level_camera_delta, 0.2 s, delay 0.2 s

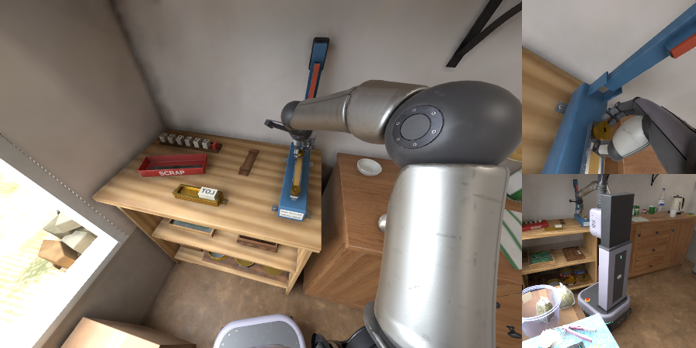R 140 384 481, 0 100 0, 67 0 74, 33, tips 14 16 104, 20 62 106, 5 62 105, -8 35 52. Base. Head -7 46. Camera 1282, 0 72 70, 100 0 0

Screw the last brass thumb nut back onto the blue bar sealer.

R498500499500386501501t499500500i500501500m501501500r500499503 B500500500 E499500
